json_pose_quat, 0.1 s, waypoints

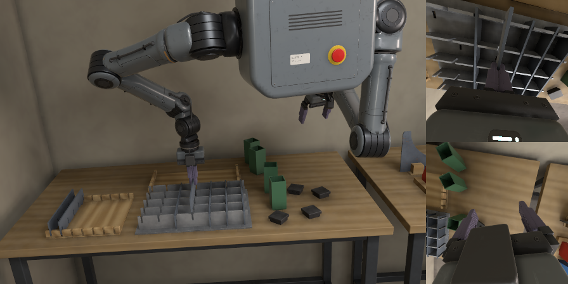R 407 -210 252, 43 4 -90, 15 -99 2, 94. L 299 292 108, 1 0 -100, -19 -98 0, 5. Base. Camera -1050 414 742, 93 -14 -34, -18 -98 -8
{"right": {"position": [0.407, -0.210, 0.252], "rotation": [0.005, -0.972, -0.074, -0.223], "gripper": 0.094}, "left": {"position": [0.299, 0.292, 0.108], "rotation": [0.000, 0.995, -0.097, 0.003], "gripper": 0.005}, "base": [0.000, 0.000, 0.000]}

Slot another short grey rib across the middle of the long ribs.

{"right": {"rotation": [0.005, -0.973, -0.075, -0.220]}, "left": {"position": [0.299, 0.292, 0.085], "rotation": [0.000, 0.996, -0.094, -0.001], "gripper": 0.000}, "base": [0.000, 0.000, -0.001]}
